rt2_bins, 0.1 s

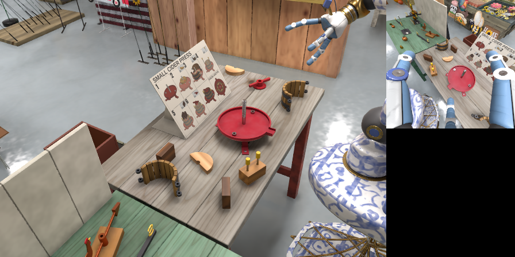R 362 -41 426, 49 71 -50, 63 -69 -36, 142, tips 0 -82 147, 71 41 147, -71 41 147. Base. Camera -66 941 914, 55 -55 -62, -75 -66 -8

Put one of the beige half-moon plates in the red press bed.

0 148 143 129 106 136 140 0 128 128 128 128 128 128 128 128 128 128 128 128
